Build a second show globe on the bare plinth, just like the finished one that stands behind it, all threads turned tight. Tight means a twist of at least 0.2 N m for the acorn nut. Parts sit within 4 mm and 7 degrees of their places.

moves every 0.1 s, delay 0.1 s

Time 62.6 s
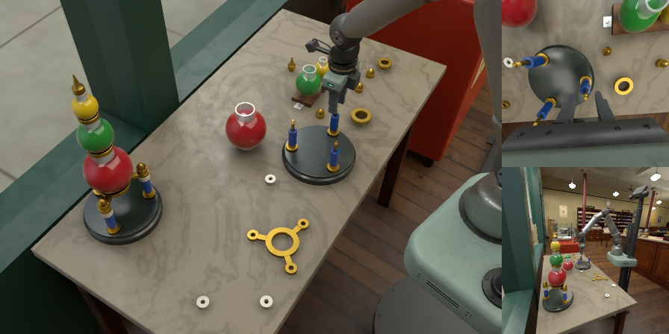C551 R547739492500600500555500583033e594620447

R476478481
R466483473
R460491468
R459498467
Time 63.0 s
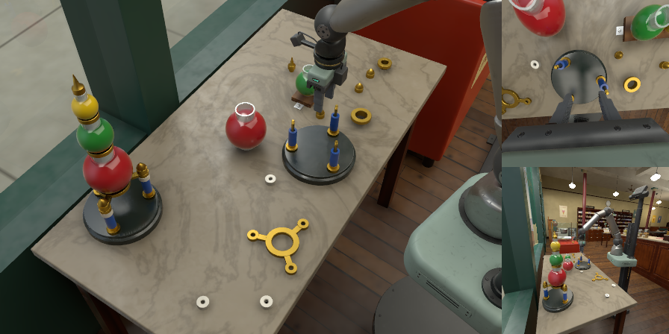C551 R536730483500600500555500583046e595617440

R458506467
R459512468
R463521470
R466529473
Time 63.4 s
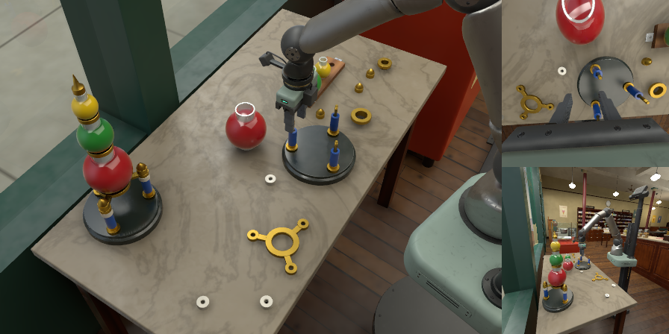C551 R517733468500600500555500583046e585620437

R471537477
R477543482
R485544488
R491543492
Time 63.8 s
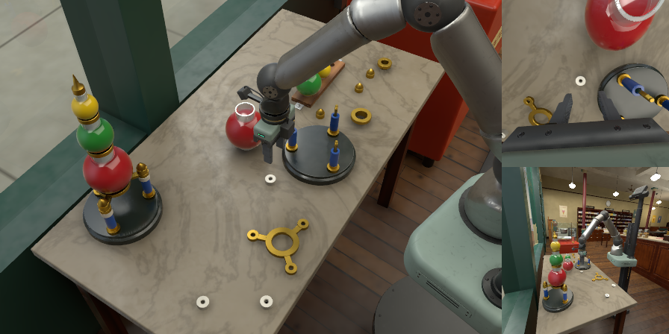C551 R506750459500600500555500583046e571629438

R496534496
R499524499
R500514500
R500508500
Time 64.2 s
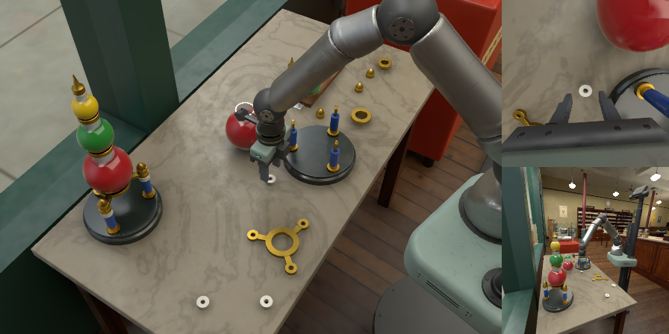C551 R504764458500600500555500583046e562637440

hold
hold
hold
R500509501
R500517501
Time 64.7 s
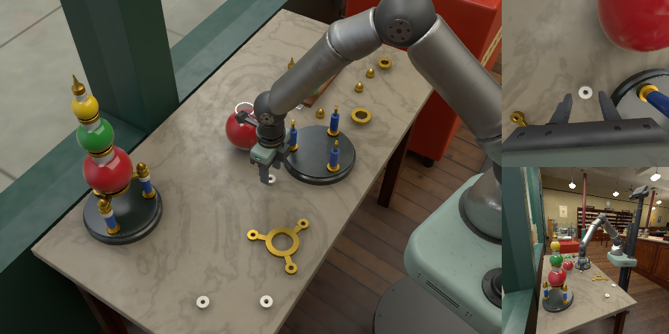C551 R504765458500600500555500583046e561638440

R500517500
R500512499
R500507500
hold
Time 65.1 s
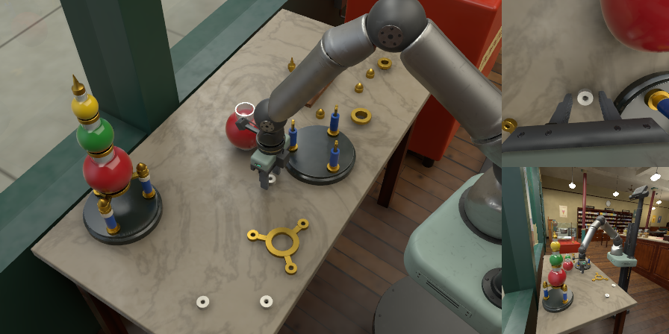C551 R504772458500600500555500583046e558642441

hold
R500500500500500500460
R500500500500500500460
R500500500500500500472
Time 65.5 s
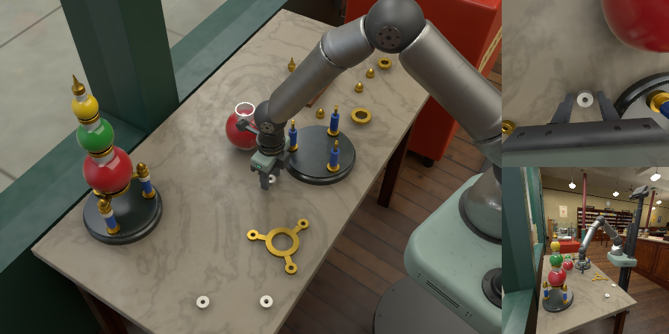C551 R504772458500600500555500583028e558642442

hold
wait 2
R500490500
R500478500
R502464503
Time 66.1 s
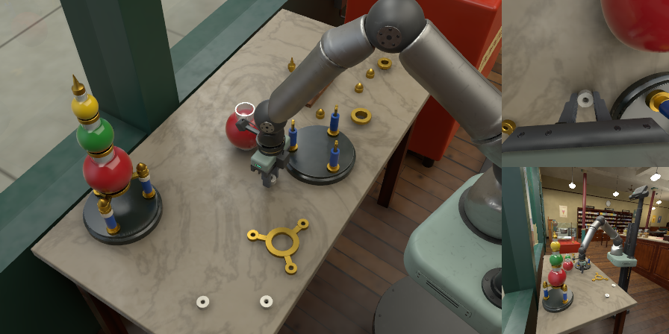C551 R504771458500600500555500583026e559641441

R504455507
R508450512
R512451516
R516455523
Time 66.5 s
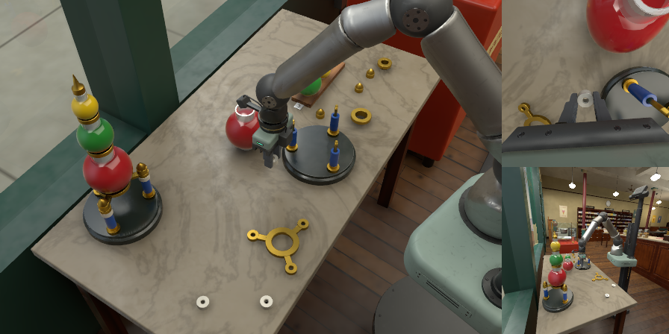C551 R506752461499600500555500583026e569631439

R519461529
R521472532
R521482532
R516496525
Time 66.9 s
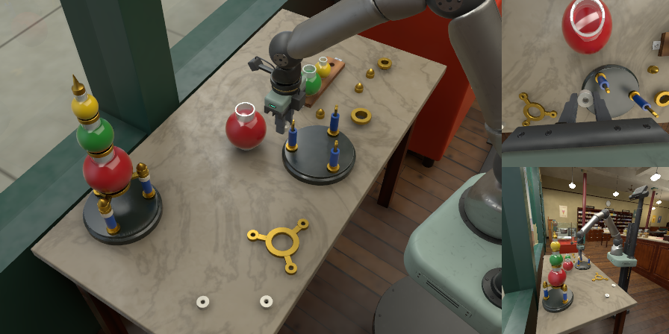C551 R514735473499600500555500583026e580623440

R510506515
R504509506
R502507502
hold
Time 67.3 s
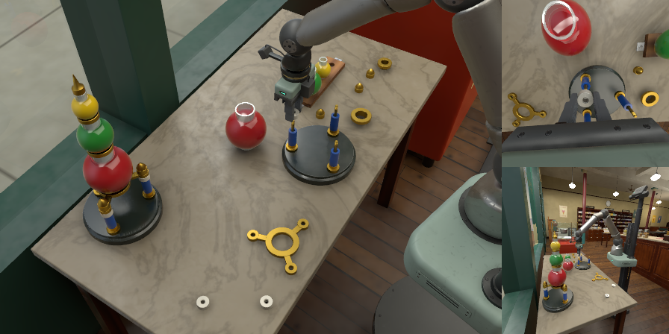C551 R519735480500600500555500583026e582623443

R500501500
hold
hold
R500504500
R500508500
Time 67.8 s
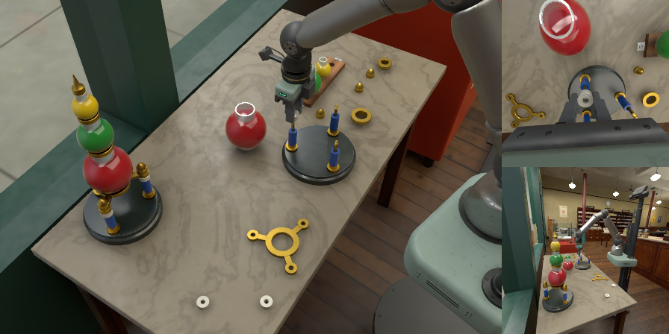C551 R519736480500600500555500583026e582624443

R500510500
R500511500
R500516500
R500520500
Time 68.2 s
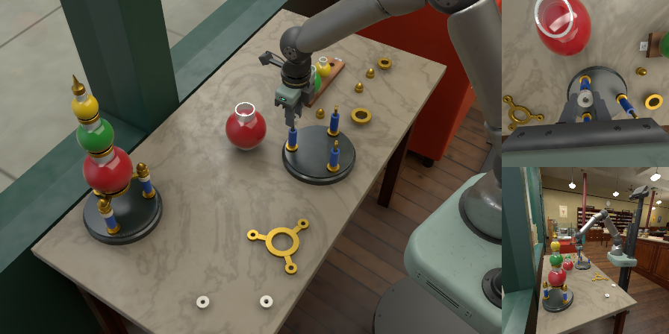C551 R519740480500600500555500583026e581625445

R500517500
R500511500
R500505500
hold
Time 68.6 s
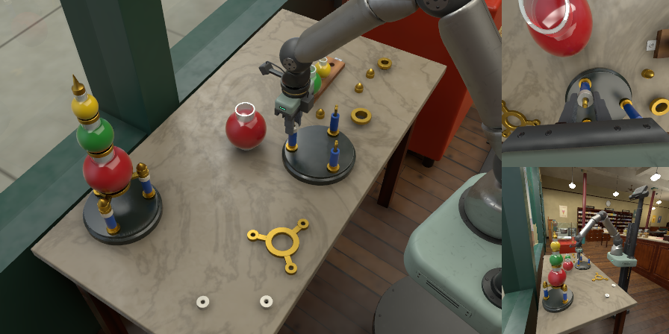C551 R519748480500600500555500583026e578628447

hold
R500500500500500500514
hold
hold
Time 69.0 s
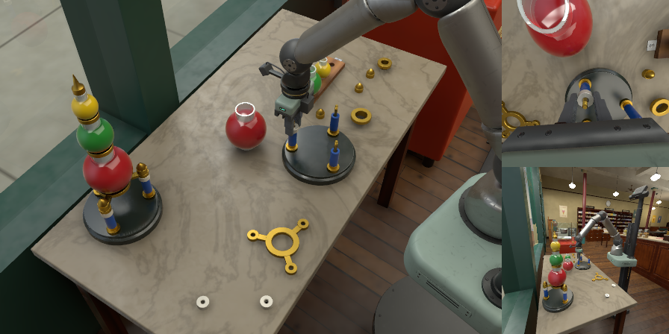C551 R519748480500600500555500583040e577628447

hold
R500495500
R500485500
R499476499
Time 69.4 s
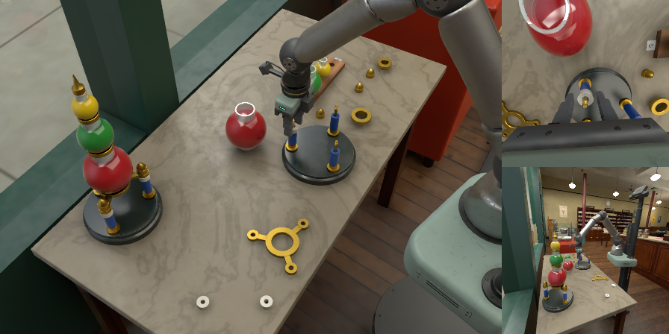C551 R519746480500600500555500583040e578628447

R499470497
R494471489500499500506
R487477475
R480485462500498499500
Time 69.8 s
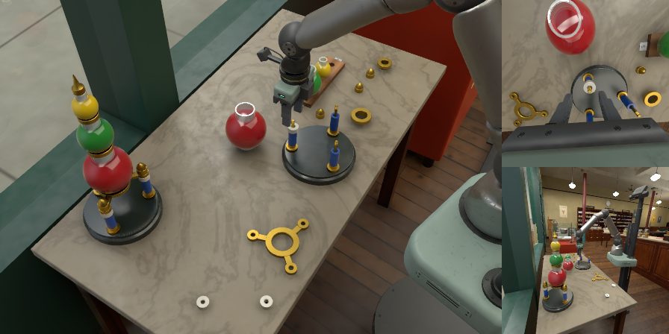C551 R517734477499600500555500584046e582623442

R478490456500497499500
R476495453500497500500
R476499452500497500500
R475502452500497500500
